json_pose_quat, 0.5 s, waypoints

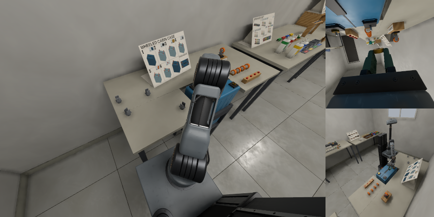R 487 -520 150, 25 -84 -48, 96 28 0, 21. Base. Head -27 52. Camera 7 132 609, 55 -28 -79, -46 -89 0
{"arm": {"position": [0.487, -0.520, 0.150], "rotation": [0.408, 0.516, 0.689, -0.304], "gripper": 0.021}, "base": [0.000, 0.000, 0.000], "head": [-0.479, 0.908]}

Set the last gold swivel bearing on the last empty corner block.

{"arm": {"position": [0.480, -0.602, 0.116], "rotation": [0.391, 0.560, 0.650, -0.332], "gripper": 0.000}, "head": [-0.478, 0.908]}
